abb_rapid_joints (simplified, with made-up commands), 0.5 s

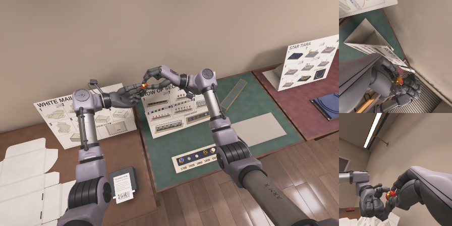R joints 40 6 67 101 -68 -51, 660 -57 377, 9 92 -38, 49 29 83, 12, tips 14 32 124, 22 61 125, 5 57 125, -12 43 57, -28 40 51. L joints 44 -6 62 70 -84 96, 659 -30 367, -2 -92 39, -23 38 90, 20, tips 15 -30 124, 22 -66 125, 5 -64 124, -11 -40 60, -27 -38 55. Torso joints 581. Base. Head -17 60. Camera 223 -20 877, 47 -15 -87, -30 -96 0
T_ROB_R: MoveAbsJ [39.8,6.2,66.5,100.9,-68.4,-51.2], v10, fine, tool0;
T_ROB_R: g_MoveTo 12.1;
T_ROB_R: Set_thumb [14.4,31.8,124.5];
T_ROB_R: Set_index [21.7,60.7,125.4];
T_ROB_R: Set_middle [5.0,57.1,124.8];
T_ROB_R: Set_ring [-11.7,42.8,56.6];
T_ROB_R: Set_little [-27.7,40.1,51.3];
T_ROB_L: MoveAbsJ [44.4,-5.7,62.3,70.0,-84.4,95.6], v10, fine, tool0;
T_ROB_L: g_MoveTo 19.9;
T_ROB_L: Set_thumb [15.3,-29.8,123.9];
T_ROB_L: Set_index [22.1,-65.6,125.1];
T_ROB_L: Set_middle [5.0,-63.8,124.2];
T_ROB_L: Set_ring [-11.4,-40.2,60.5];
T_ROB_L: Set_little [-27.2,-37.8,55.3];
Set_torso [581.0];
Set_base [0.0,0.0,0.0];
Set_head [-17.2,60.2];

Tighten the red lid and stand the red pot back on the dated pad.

T_ROB_R: MoveAbsJ [37.4,5.7,71.4,97.0,-65.1,-43.7], v40, fine, tool0;
T_ROB_R: g_MoveTo 0.0;
T_ROB_R: Set_thumb [15.5,40.6,122.4];
T_ROB_R: Set_index [21.6,54.7,123.4];
T_ROB_R: Set_middle [5.0,55.3,123.9];
T_ROB_R: Set_ring [-11.6,42.6,56.9];
T_ROB_R: Set_little [-27.4,39.8,51.7];
T_ROB_L: MoveAbsJ [43.3,-5.8,64.0,69.7,-83.0,94.0], v20, fine, tool0;
T_ROB_L: g_MoveTo 4.9;
T_ROB_L: Set_thumb [15.0,-33.2,123.0];
T_ROB_L: Set_index [22.1,-61.7,124.3];
T_ROB_L: Set_middle [5.0,-62.2,123.7];
T_ROB_L: Set_ring [-11.4,-41.2,57.5];
T_ROB_L: Set_little [-27.2,-38.8,52.3];
Set_base [0.0,-0.1,0.0];
